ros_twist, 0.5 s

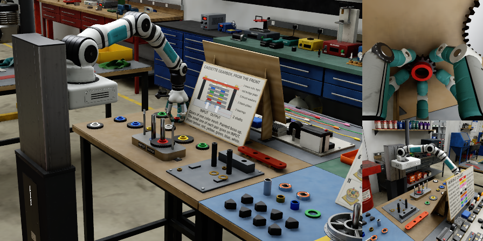R 689 243 6, 0 0 -100, 99 16 0, 43, tips 0 -30 146, 28 -9 146, 17 24 146, -18 24 146, -28 -10 146. Base. Camera -803 -1834 817, 56 77 -31, 81 -59 2

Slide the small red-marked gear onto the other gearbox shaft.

twist: {linear: {x: 0.000, y: -0.001, z: 0.000}, angular: {x: 0.00, y: 0.00, z: 0.00}}
gripper: {position: 0.020}
thumb: {thumb_x: 0.000, thumb_y: 0.019, thumb_z: -0.008}
index: {index_x: -0.026, index_y: 0.009, index_z: -0.011}
middle: {middle_x: -0.017, middle_y: -0.023, middle_z: -0.011}
ring: {ring_x: 0.016, ring_y: -0.023, ring_z: -0.011}
little: {little_x: 0.026, little_y: 0.009, little_z: -0.011}
cmd_vel: {linear: {x: 0.000, y: 0.000}, angular: {z: 0.000}}
